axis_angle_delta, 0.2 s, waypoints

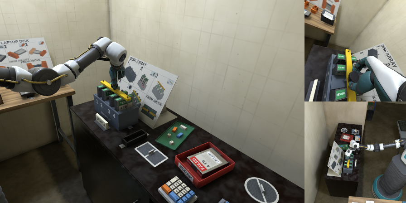R 644 -414 195, 0 0 -100, 88 48 0, 32, tips 15 24 125, 24 71 125, 7 70 125, -10 40 66, -21 39 59. Base. Camera -210 -887 638, 84 26 -48, 32 -95 6

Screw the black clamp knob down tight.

position: -0.1 0.0 0.0; rotation: 0.00 0.00 -1.00 18.6; gripper: 1.5; thumb: 0.2 1.4 -0.4; index: -0.1 -0.5 -0.1; middle: -0.1 -0.7 -0.3; ring: 0.0 0.0 -0.2; little: 0.0 0.0 -0.2
